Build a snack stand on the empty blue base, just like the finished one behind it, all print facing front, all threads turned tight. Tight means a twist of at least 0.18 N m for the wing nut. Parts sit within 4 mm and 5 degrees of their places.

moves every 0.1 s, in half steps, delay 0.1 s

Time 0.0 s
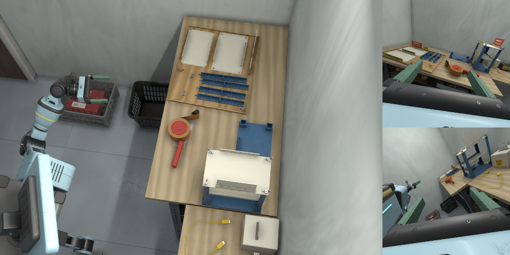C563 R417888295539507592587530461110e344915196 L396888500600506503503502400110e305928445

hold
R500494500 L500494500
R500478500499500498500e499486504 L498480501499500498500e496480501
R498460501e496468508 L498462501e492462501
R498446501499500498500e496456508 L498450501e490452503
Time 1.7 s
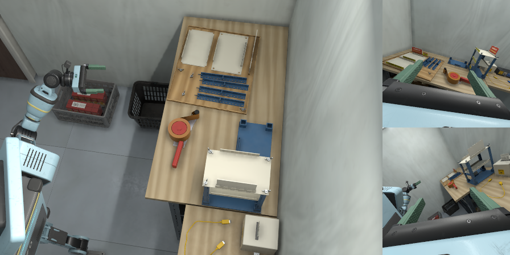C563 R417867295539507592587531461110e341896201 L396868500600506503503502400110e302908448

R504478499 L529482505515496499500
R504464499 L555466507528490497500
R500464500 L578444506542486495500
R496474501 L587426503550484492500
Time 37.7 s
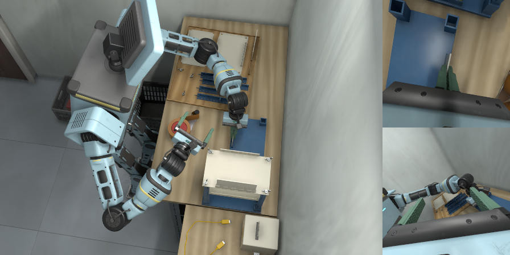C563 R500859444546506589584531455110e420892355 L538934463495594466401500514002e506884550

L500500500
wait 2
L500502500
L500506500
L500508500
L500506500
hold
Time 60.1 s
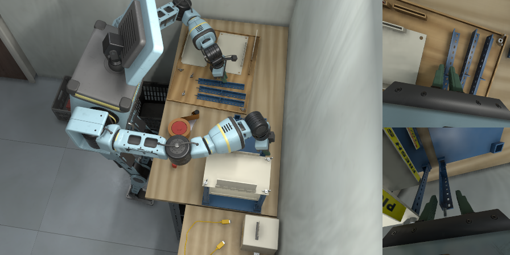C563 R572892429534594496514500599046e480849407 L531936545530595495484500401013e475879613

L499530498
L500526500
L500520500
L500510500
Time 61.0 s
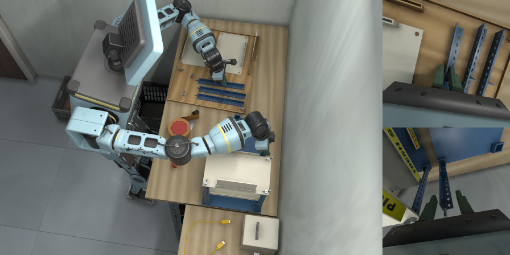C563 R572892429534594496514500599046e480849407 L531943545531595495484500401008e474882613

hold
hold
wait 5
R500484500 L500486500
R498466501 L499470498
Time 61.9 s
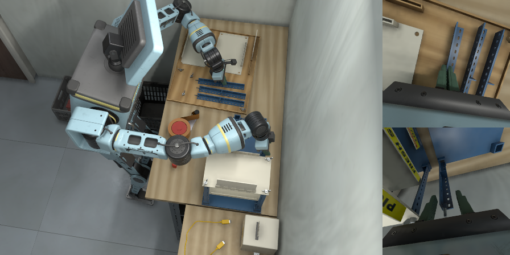C563 R572892429534594496514500599046e480849407 L531943545531595495484500401002e474882613

R496446501 L499448490497496503500e515480499
R489436504502500499500 L495436478493488511500
R468432512508502499500 L492430456487478519500
R446434520514504498500 L487432435483470526500
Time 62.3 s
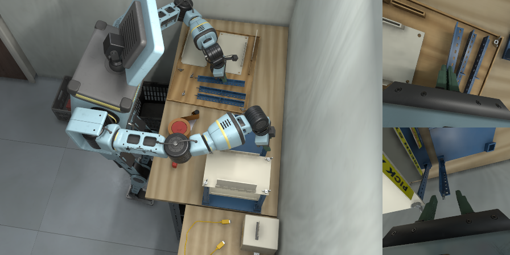C563 R570880430534594497514498599046e480844406 L530931541526596493490495401002e477879612

R427450526518506496500 L484446425480466530500
R416458532522506497500 L486454425480466530500
R407460539525506498500 L485456423479464532500
R402460543526506496500 L484456419478462535500
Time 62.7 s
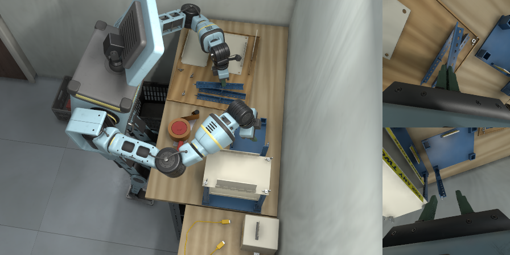C563 R554868436537592508518484597046e474840391 L527919526508598483518482403002e487882602

R398458542524506496500 L483458415478460535500
R395458541521504499500 L484458413478460535500
R399460539515502499500 L487460414475460533500
R402462536508502499500 L487460414475460533500
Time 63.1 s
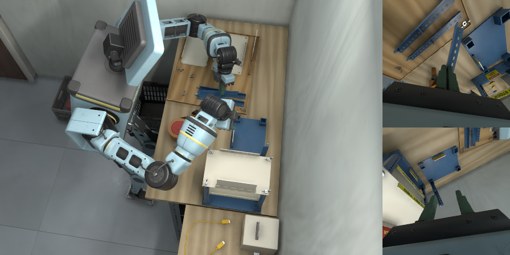C563 R532859444541589521521468593046e466840378 L524910507490594467551476417002e494885590

R421468530 L487462414476460535500
R446478520 L487462414476460535500
R471490509 L488466413476460535500
R490496503 L491468415477460533500
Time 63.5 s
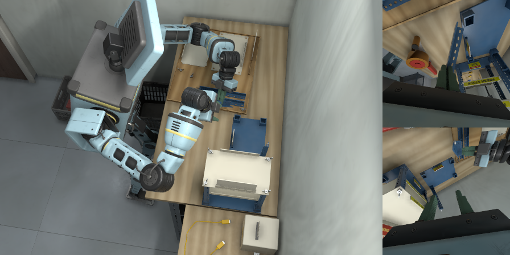C563 R518853450541588523521466592046e463837375 L521902488481582446579480442002e498889580

L490472417477462533500
L491478421477462533500
L493486433482468527500
L495494451485476520500
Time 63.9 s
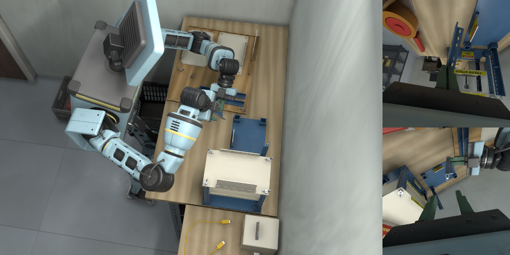C563 R517853450541588523521466592046e463837374 L519897470480567428595495469002e498894571

L497498472491486511500
hold
hold
hold
hold
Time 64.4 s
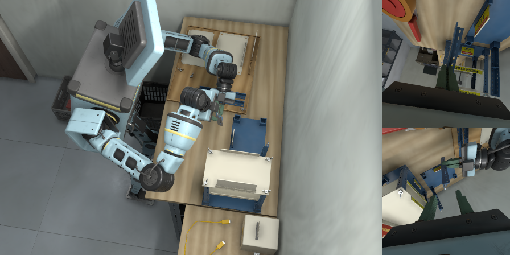C563 R517853450541588523521466592046e463837374 L519897465482562424597500478002e497897568

R505516509501500502492
R509534516
R513546519498500501500
R511550520
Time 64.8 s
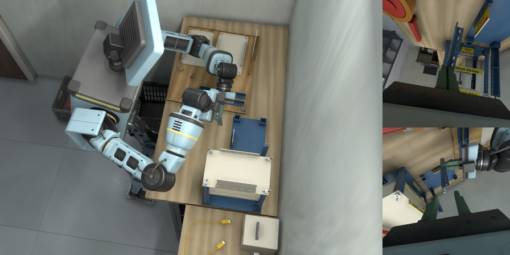C563 R518857452540588523522466592038e464838375 L519897465482562424597500478002e497897568

R509552520
R506548517
R502540514
R501532510
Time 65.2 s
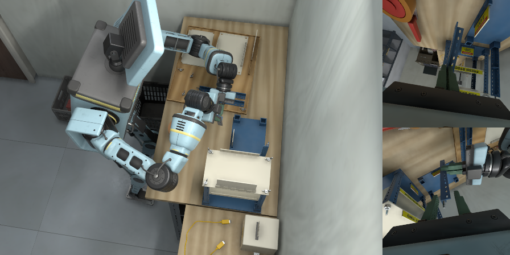C563 R520868456540589523522467592038e466843377 L519897465482562424597500478002e497897568

R502518506
hold
hold
R500500500500500500462
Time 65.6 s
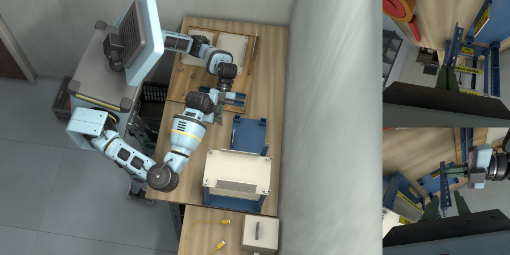C563 R520871457540589523521467592038e467846378 L519897465482562424597500478002e497897568

hold
hold
hold
hold
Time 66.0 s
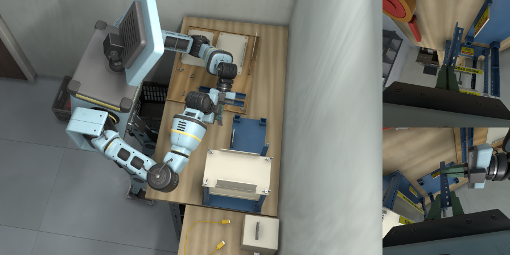C563 R520871457540589523521467592022e467846378 L519897465482562424597500478002e497897568

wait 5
L500500500500500500514
hold
hold
hold
L500494506
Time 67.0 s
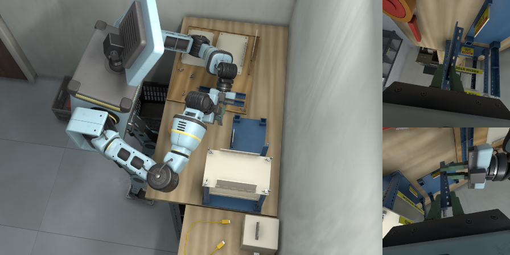C563 R520871457540589523521467592022e467846378 L519897465482562424597500478016e497897568

L504484520
L510470537
L514454554
R508502485492498502500 L514438563
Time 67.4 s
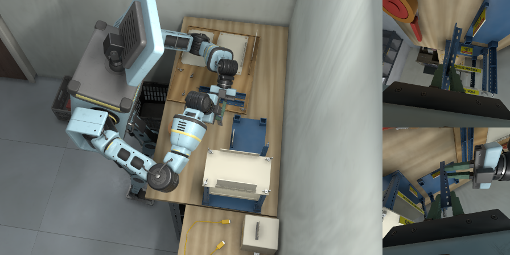C563 R520871457540589523521467592022e467846378 L520893469482562424597500478016e498895571

R525510460478494505500 L514424563
R543516433466490505500 L512424555
R558522414460488507500 L511432545
R558524414466490505500 L507456529
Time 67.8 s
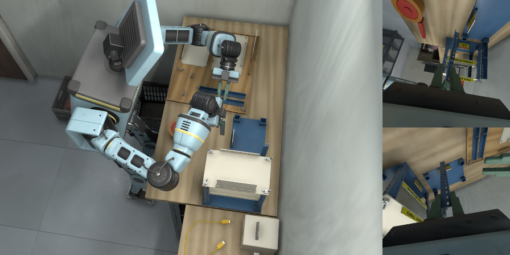C563 R526874449537592511518482597022e467844379 L523878483483562424598500478016e499887578

R548524429478494503500 L504480511
R531524454490498501500
R516524478
R504518494 L500500500
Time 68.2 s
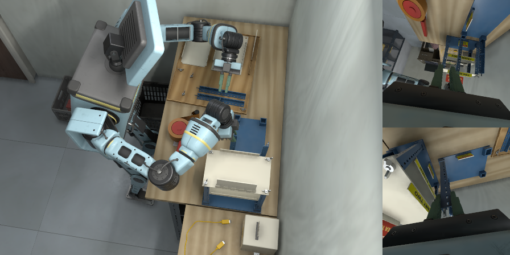C563 R536879434534594496514500599022e468844379 L524872486482562424597500478016e500884580

hold
hold
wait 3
R503502501
R505504503
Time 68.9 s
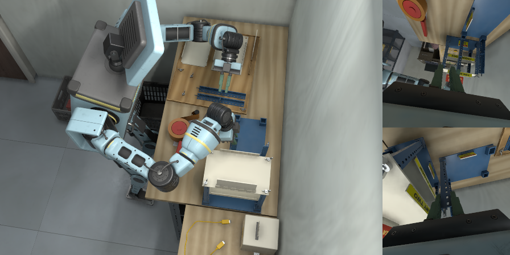C563 R537882433534594496514500599022e468845379 L524872486482562424597500478016e500884580

R505506503
R503504503
R501504502
R500506500
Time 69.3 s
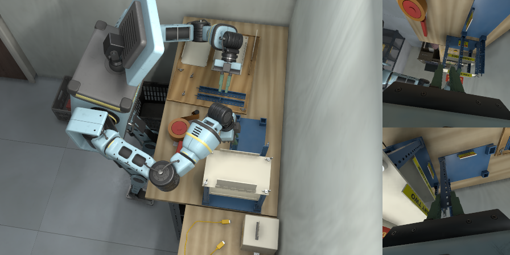C563 R537883434534594495514500599022e468846380 L524872486482562424597500478016e500884580

R500510500
R500512500
R500510500
R500508500
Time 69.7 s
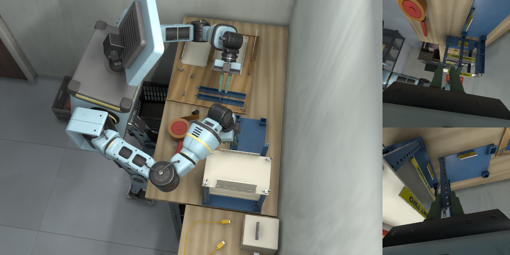C563 R538885434534594495514500599022e468847379 L524872486482562424597500478016e500884580

R500506500
hold
hold
hold
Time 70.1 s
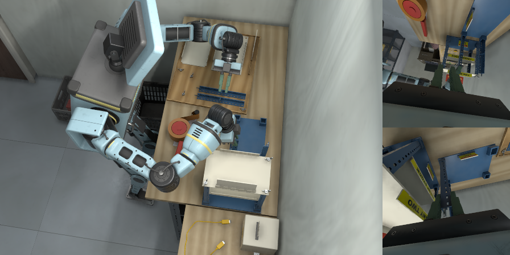C563 R538886434534594496514500599022e468847379 L524872486482562424597500478016e500884580

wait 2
R500504500
R500512500
R500518500
R500520500
R498518501
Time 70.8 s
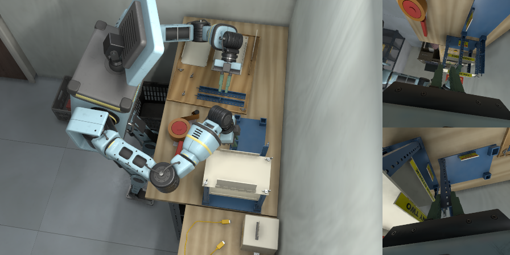C563 R538889434534594495514500599022e468849379 L524872486482562424597500478016e500884580

R498514501500500500524
R500508500
hold
hold
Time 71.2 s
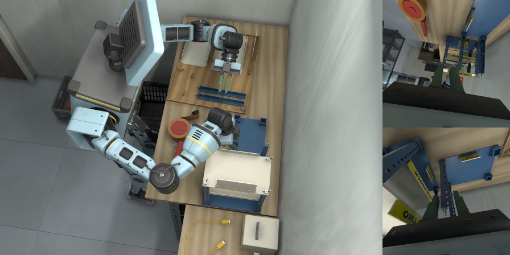C563 R537892434534594496514500599043e468850379 L524872486482562424597500478016e500884580

R500498500
R498488501
R498474501
R500460500
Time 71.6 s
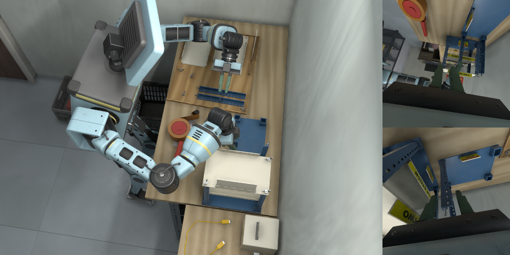C563 R537891434534594495514500599046e468850379 L524872486482562424597500478016e500884580

R500448500
R500434500
R500430500
R500438500
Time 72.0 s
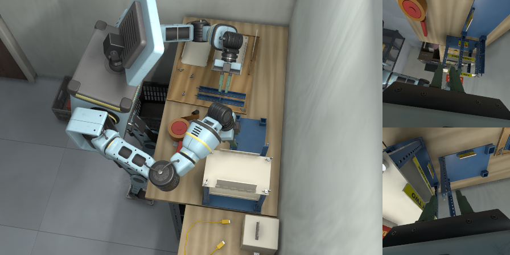C563 R537880434534594496514500599046e468844380 L524872486482562424597500478016e500884580

R500450500
R500474500
hold
R500500500
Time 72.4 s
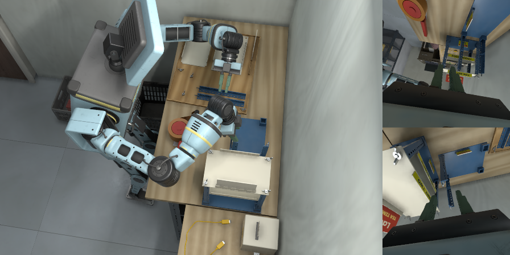C563 R537869434534594496514500599046e468839382 L524872486482562424597500478016e500884580

hold
hold
B500501504
B498504517
B496508535
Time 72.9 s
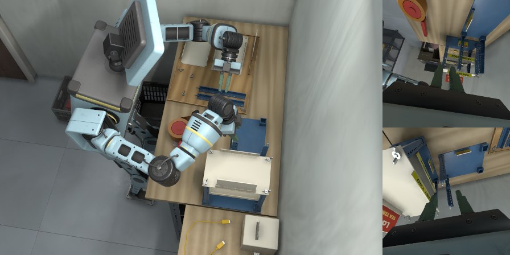C563 R538869435534594496513500599046e469839382 L524872487483562424598500478016e500884580

B495511550
B494513560
B493515565
B493514563
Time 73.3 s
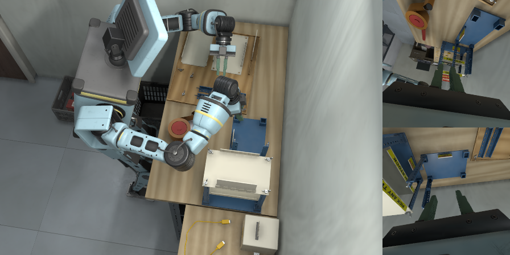C563 R543869462534594501497500600046e482839396 L522872511495562422600500494016e485884597

B494512555
B496509542
B498505525
hold
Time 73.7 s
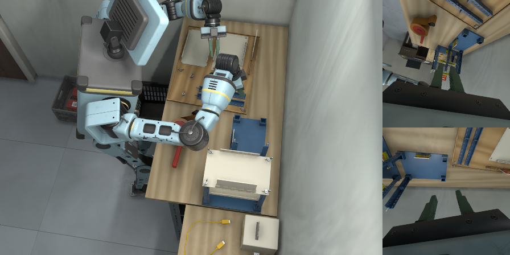C563 R544869489534594506482500598046e495839416 L515872534507562422600500509016e465884614

hold
hold
hold
hold
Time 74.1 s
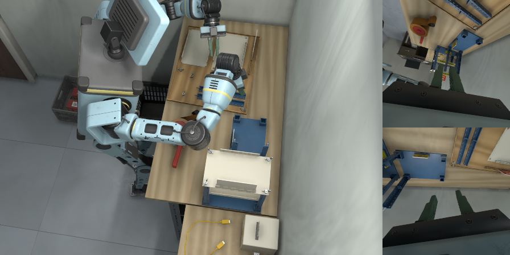C563 R545869488534594506482500598046e496839417 L516872534507562422600500510016e463884615

R501500502
hold
hold
hold
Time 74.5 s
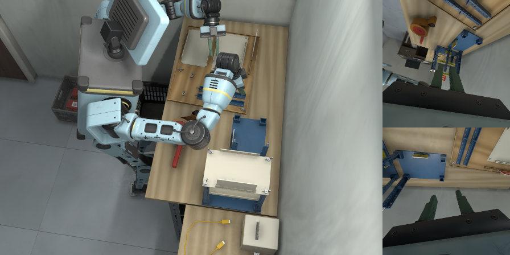C563 R545869489534594506482500598046e496839417 L515872534507562422600500510016e463884615

L502514499506510494500
L506530498512522486500
L509542495518532479500
L511550496525538473500
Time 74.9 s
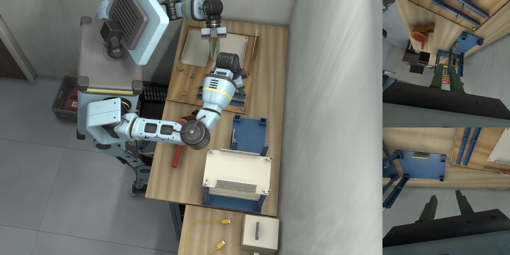C563 R545869489534594506482500598046e496839417 L516876534504566425600493498016e464884614

L511554496526540470500
L512556498526542470500
L512556498526542470500
L514556498526542470500
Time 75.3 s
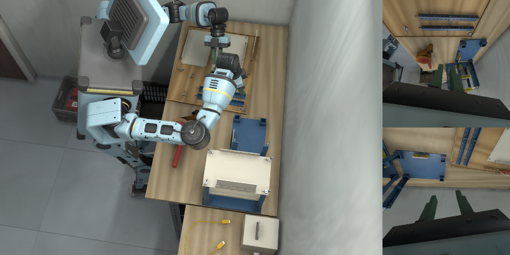C563 R545869489534594506482500598046e496839417 L519888533498579439590475465016e468883610

L514556498526542470500
L514554498526542470500
L515554499526542470500
L516554499526542470496
